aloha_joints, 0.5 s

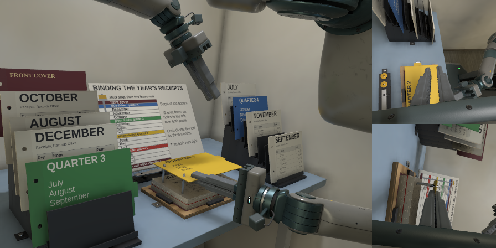R joints -15 7 -56 111 -88 -34 -12, 412 110 85, 93 37 0, 0 1 100, 1. L joints 95 35 -98 109 -60 59 -13, 504 14 281, -26 -53 -81, -92 -12 37, 14. Torso joints 744. Base. Camera -177 580 383, 80 -57 -21, -56 -82 10
[1.660, 0.617, -1.713, 1.895, -1.043, 1.026, -0.230, 0.11, -0.256, 0.125, -0.977, 1.933, -1.541, -0.589, -0.215, 0.01, 0.744, 0.000, 0.000, 0.000]

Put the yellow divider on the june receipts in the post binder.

[1.634, 0.436, -1.636, 1.620, -1.019, 0.948, -0.318, 0.11, -0.255, 0.125, -0.977, 1.931, -1.544, -0.589, -0.212, 0.00, 0.744, 0.000, 0.000, 0.000]
